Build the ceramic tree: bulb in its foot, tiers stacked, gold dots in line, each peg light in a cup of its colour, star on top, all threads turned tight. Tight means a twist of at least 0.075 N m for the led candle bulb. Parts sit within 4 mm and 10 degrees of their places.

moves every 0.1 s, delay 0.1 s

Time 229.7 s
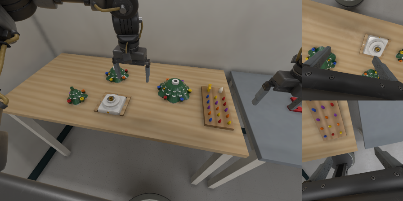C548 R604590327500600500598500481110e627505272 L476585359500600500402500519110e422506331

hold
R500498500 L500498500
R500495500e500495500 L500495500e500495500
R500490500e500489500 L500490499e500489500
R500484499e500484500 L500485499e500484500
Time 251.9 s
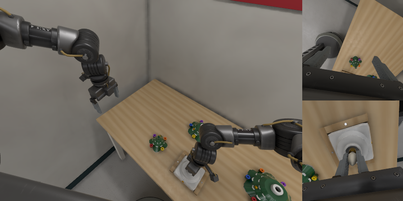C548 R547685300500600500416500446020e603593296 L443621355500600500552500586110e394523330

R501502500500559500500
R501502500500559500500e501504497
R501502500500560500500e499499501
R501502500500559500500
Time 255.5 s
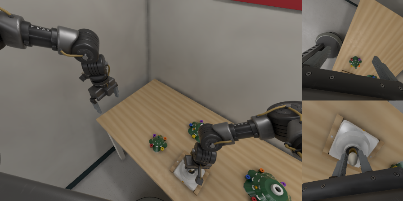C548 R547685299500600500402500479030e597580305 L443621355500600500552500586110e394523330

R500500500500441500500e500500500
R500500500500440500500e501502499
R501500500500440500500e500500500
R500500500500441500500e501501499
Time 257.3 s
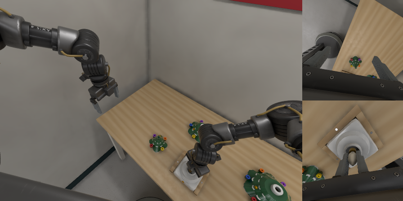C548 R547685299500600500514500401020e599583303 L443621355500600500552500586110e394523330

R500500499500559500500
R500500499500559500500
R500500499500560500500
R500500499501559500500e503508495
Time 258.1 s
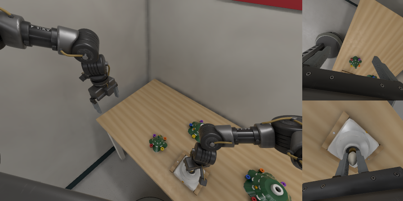C548 R547685299500600500400500505020e603592297 L443621355500600500552500586110e394523330

R500500500500560500500e503507494
R499500500500559500500e500500500
R499500500500559500500e500499501
R499500500500560500500e500499501
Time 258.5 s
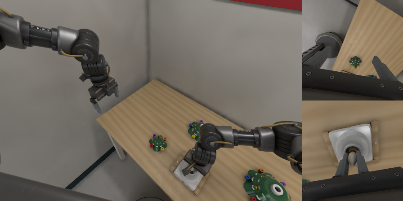C548 R547685300500600500441501581020e603593296 L443621355500600500552500586110e394523330

R499500500501560500500e501498501
R500500500501559500500
R500500500500559500500e501500500
R500500500500559501500e500498501
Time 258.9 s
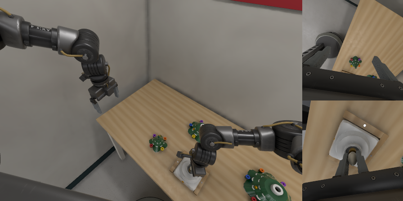C548 R547686299500600500525500597020e603593296 L443621355500600500552500586110e394523330

R500500500500559500500
R500500501500555500510e500500500
R500500501500535500500e499495504
R500500500500513500500
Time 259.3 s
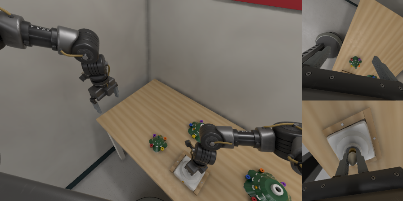C548 R547686299500600500588500548020e603593296 L443621355500600500552500586110e394523330

hold
R500500500500496500500
R500500500500475500500
R500500500500453500500e498491506
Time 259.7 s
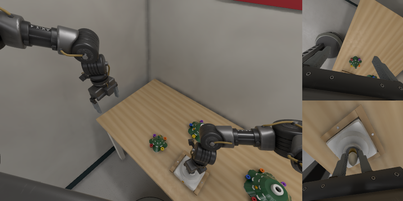C548 R547685299500600500587500549030e603592296 L443621355500600500552500586110e394523330

R500500499500443500500
R500500500500441500500
R500500500500440500500e496488508
R500499500500440500500
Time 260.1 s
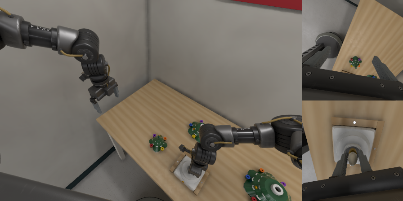C548 R547686300500600500522500598030e602588300 L443621355500600500552500586110e394523330

R500499500500441500500
R500500500500440500500
R500500500500441500500e493487509
R500500499500441500500
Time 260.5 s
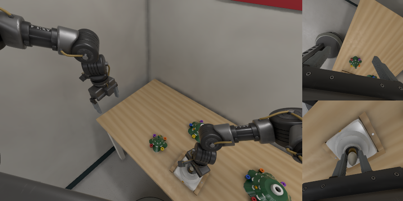C548 R547686300500600500437500578030e599583303 L443621355500600500552500586110e394523330

R500499500500441500500
R500499500500441500500e496494504
R500500500500441500500e498499501
R500500500500441500500e501502499
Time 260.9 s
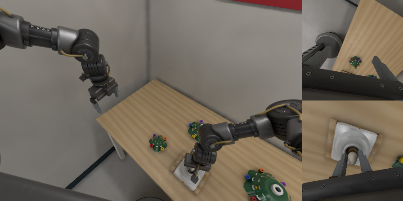C548 R547685299500600500400500501030e597580305 L443621355500600500552500586110e394523330

R500500500500441500500e501502499
R500500500500441500500
R500500500500441500500e500501499
R500500500500440500500
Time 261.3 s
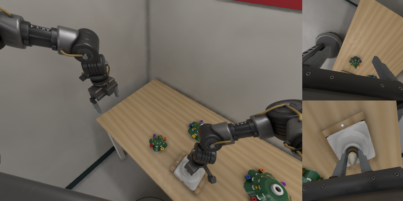C548 R547685300500600500436500423030e597580305 L443620355500600500552500586110e394523330

R501500499500441500500e501501499
R500500500500441500500
R500500500500441500500e501502499
R500499500500445500488
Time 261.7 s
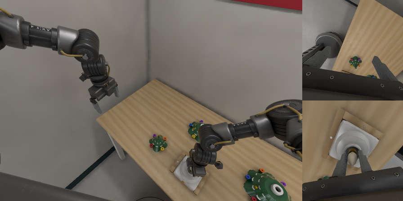C548 R547686300500600500518500402030e597580305 L443621355500600500552500586110e394523330

R501500499500465500500e501501499
R500500500500487500500
R500500500
R500500500500504500500
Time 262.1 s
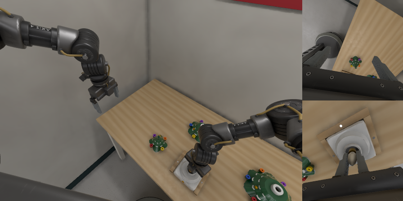C548 R547685299500600500557500418020e597580305 L443621355500600500552500586110e394523330

R500500500500525500500
R500500500500547500500
R500500500500558500500
R500500500500560500500
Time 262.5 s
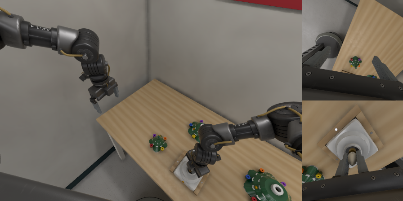C548 R547685299500600500514500401020e599583302 L443621355500600500552500586110e394523330

R500500500500559500500
R500500500500559500500
R500500500500559500500e504508494
R500500500500559501500
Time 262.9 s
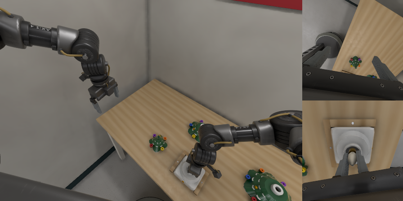C548 R547685300501600500433501426020e601588299 L443621355500600500552500586110e394523330

R500500500500560501500
R500500499500560500500
R500500499500559500500
R500500499500560501500e503507494
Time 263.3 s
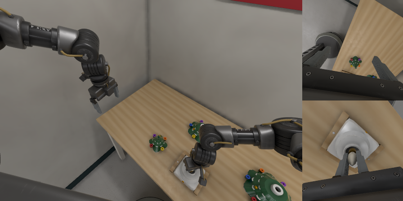C548 R547686300501600500400501506020e603593296 L443621355500600500552500586110e394523330

R500500499500559501500e501500499
R500500499500559501500e501499500
R499500499500559501500
R499500499500559501500e501501499
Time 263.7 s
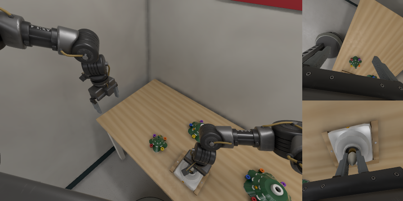C548 R547686299500600500441500581020e603594295 L443621355500600500552500586110e394523330

R500500500500559500500e500499500
R500500500500559500500e501501499
R500500500501559500500e501499500
R500500500501559500500
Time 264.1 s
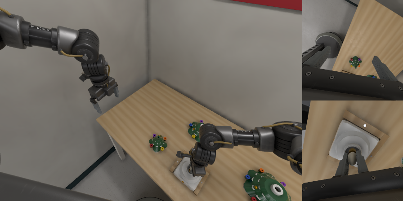C548 R547686300500600499525501597020e603593296 L443621355500600500552500586110e394523330

R500500500501560500500e501501499
R500500500501555500500e500497502
R500500500500534500500
R500500500500513500500
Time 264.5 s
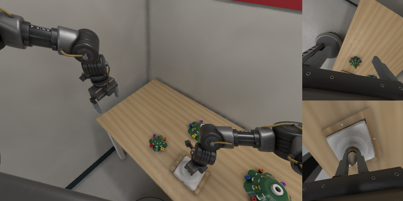C548 R547686299500600500588500548020e603594295 L443621355500600500552500586110e394523330

hold
hold
R500500500500499500510
hold
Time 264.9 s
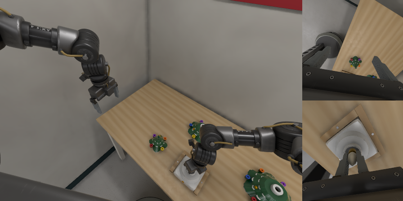C548 R547686299500600500590501543020e604594295 L443621355500600500552500586110e394523330

hold
hold
R500500500501496500500
R500500500500476500500
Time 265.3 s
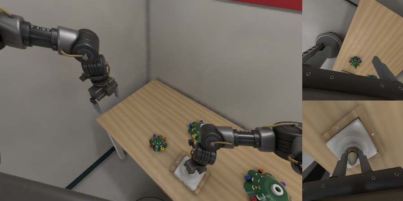C548 R547686299500600500589500546030e604594295 L443621355500600500552500586110e394523330

R500500500500454500500e497491507
R500500500500443500500
R500500500500441500500
R499499500500441500500e495489508
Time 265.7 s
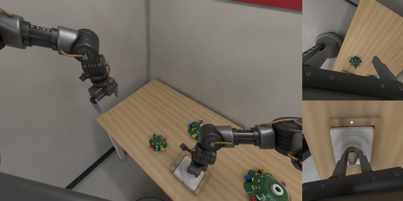C548 R547686299500600500532500595030e603590298 L443621355500600500552500586110e394523330

R500499500500441500500
R500500500500440500500
R500500499500441500500e494488509
R500500500500440500500
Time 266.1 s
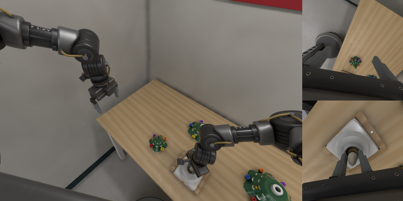C548 R547686299500600500447500585030e600585302 L443621355500600500552500586110e394523330

R500500500500441500500
R500500500500441500500
R500499500500440500500
R500499500500441500500e498495503
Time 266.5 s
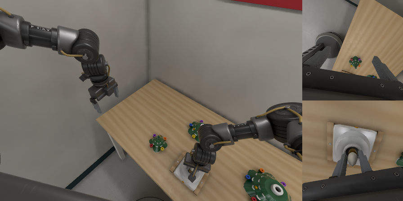C548 R547686300500600500401500513030e597581304 L443621355500600500552500586110e394523330

R500500500500441500500
R500500500500441500500e501501499
R500500500500440500500
R500500499500440500500e501502499
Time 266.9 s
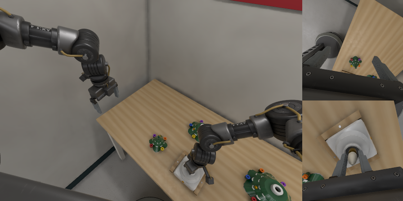C548 R547686299500600500427500431030e597581305 L443621355500600500552500586110e394523330

R500500500500441500500
R500500500500441500500e502503498
R500499500500441500500
R501500499500441500500e500499500
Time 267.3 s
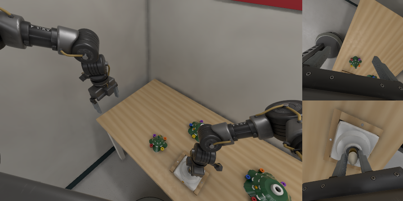C548 R547686299500600500507500400030e597580305 L443621355500600500552500586110e394523330

R500500500500444500488e503502498
R500500500500465500500
R500500500500488500500
hold
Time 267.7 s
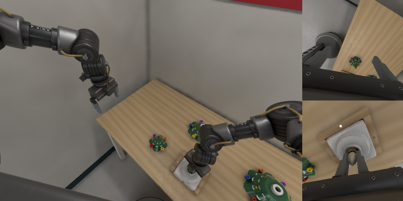C548 R547686300500600501557501418020e598581304 L443621355500600500552500586110e394523330

R500500500500504500500
R500500500500525500500
R500500500500547500500
R500500500500557500500
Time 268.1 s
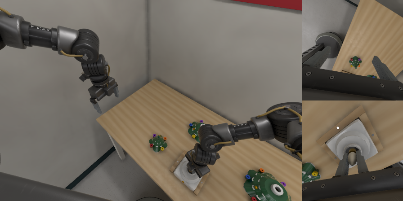C548 R547686299500600501525500403020e599583303 L443621355500600500552500586110e394523330

R500500500500559500500
R500500500500559500500
R500500500500560500500
R500500500500560501500e504508494
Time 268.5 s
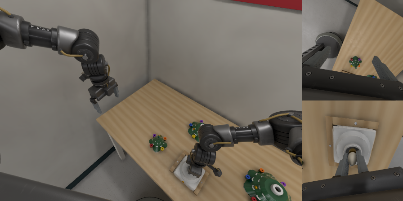C548 R547686300501600500441501419020e601588300 L443621355500600500552500586110e394523330

R500500500500559501500
R500500500500559500500
R500500500500559500500
R500500499500559501500
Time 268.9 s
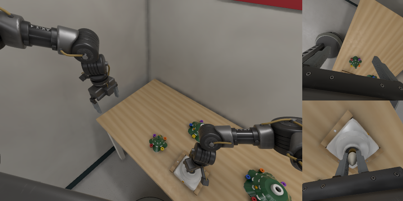C548 R547686300501600500400501495020e603592297 L443620355500600500552500586110e394523330

R500500499500559501500
R500500499500560500500e500499500
R500500500500560500500
R500500500500559501500e502501498
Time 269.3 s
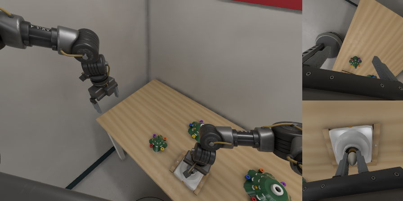C548 R547686300500600500433500574020e603594295 L443621355500600500552500586110e394523330

R500500499500559501500e501498501
R500500499500559500500
R500500499500560500500e500501499
R500500500500560500500e500499500
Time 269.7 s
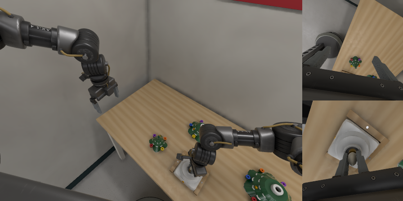C548 R547686299500600500514500599021e603594295 L443621355500600500552500586110e394523330

R500500500500560500500
R500500500500560500500e500499501
R500500499500556500500e500497502
R500500500500535500500
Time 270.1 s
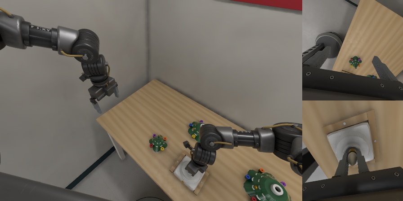C548 R547686299500600500585500553021e603594295 L443621355500600500552500586110e394523330

hold
hold
hold
R500500500500500500513
hold
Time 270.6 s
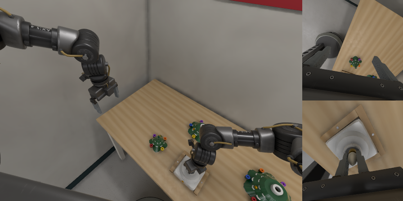C548 R547687300500600500590500544020e604595295 L443621355500600500552500586110e394523330

hold
hold
R500487500e500486508
R499465500e499462521
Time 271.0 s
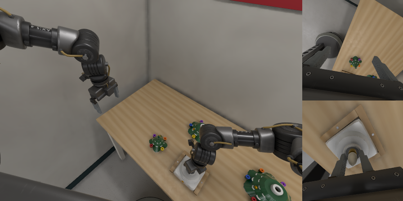C548 R547686299500600500590500544034e603592296 L443621355500600500552500586110e394523330

R510458497e508454517
R529469491e527465498
R545480486500501500507e544477479
R556484484e553480466
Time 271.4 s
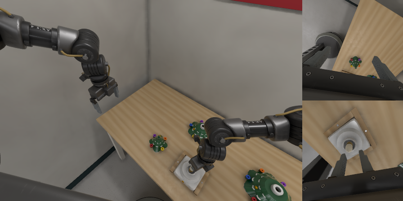C548 R556671297500600500590500544034e615577296 L443621355500600500552500586110e395523330

R561486485500500500516e555479458
R562487486
R562490489500500500510
R562495491
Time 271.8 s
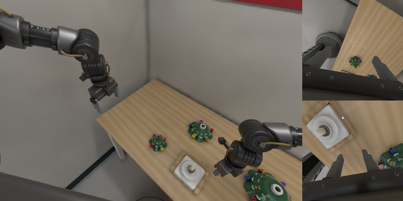C548 R581665291500600501590500543056e636568275 L443621355500600500552500586110e394523330

R561502491499500500509
R562508490e524491450
R563512489500500500503e520492451
R560513487e515495455
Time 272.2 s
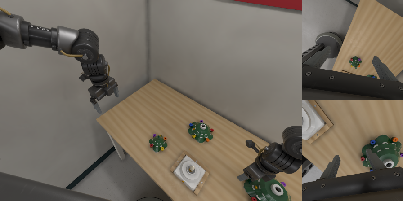C548 R608667287499600500590501543072e649564252 L443621355500600500552500586110e394523330

R559515483e511495461
R557515482
R550514484
R538513486
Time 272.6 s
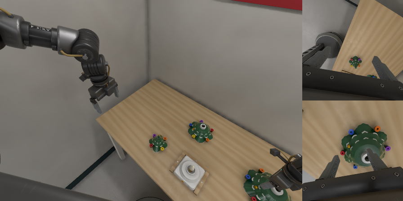C548 R633673281499600500590501543072e652563237 L443621355500600500552500586110e394523330

R523509491
R510504496
R502501499500500499500
hold
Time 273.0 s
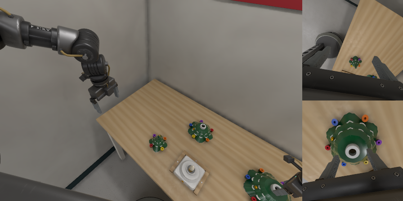C548 R642677277499600500590501543072e652564235 L443621355500600500552500586110e394523330

hold
hold
R500510500
R499520500
